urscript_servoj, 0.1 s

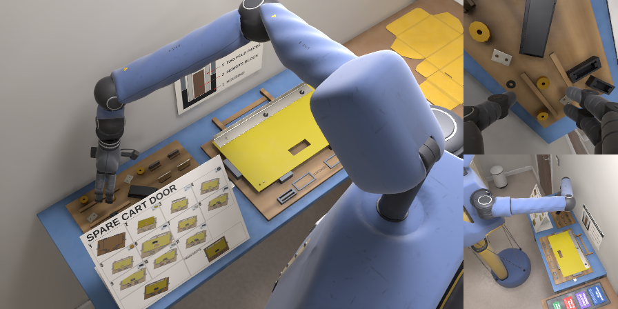R joints 80 26 -105 84 -56 -1 18, 830 -26 57, 4 26 -96, -64 75 17, 75, tips 0 -50 177, 15 48 178, -15 48 178. Torso joints 911. Base. Camera 17 407 1402, 36 -46 -81, -79 -62 1
servoj([1.3986, 0.4495, -1.8304, 1.4644, -0.9754, -0.0200, 0.3089])
rq_move(129)
set_thumb([0.000, -0.050, 0.177])
set_index([0.015, 0.048, 0.178])
set_middle([-0.015, 0.048, 0.178])
set_torso([0.911])
set_base([0.000, 0.000, 0.0000])

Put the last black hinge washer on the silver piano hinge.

servoj([1.3948, 0.4491, -1.8259, 1.4670, -0.9816, -0.0364, 0.3439])
rq_move(138)
set_thumb([0.000, -0.046, 0.173])
set_index([0.015, 0.044, 0.175])
set_middle([-0.015, 0.044, 0.174])
set_base([0.000, 0.000, 0.0004])
